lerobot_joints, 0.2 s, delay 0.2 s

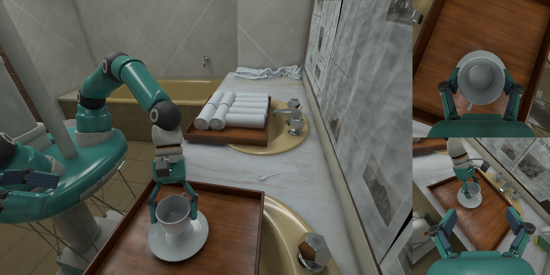R joints 32 -2 116 54 46 49, 477 -323 267, 69 47 -54, 70 -63 34, 96. L joints -30 67 56 9 42 -50, 604 -207 93, 17 -53 -83, -95 -31 0, 78. Torso joints 494. Camera 795 -478 491, -28 81 -52, 96 28 -9
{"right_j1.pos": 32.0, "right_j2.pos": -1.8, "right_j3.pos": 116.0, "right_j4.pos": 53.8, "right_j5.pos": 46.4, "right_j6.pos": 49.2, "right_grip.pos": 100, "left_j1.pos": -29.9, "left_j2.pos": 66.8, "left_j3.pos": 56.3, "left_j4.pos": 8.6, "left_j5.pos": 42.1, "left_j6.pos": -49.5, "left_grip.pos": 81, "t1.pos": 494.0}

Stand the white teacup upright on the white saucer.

{"right_j1.pos": 32.0, "right_j2.pos": -1.7, "right_j3.pos": 116.0, "right_j4.pos": 53.8, "right_j5.pos": 46.4, "right_j6.pos": 49.2, "right_grip.pos": 100, "left_j1.pos": -29.5, "left_j2.pos": 67.3, "left_j3.pos": 57.5, "left_j4.pos": 9.1, "left_j5.pos": 40.4, "left_j6.pos": -50.4, "left_grip.pos": 71, "t1.pos": 494.0}
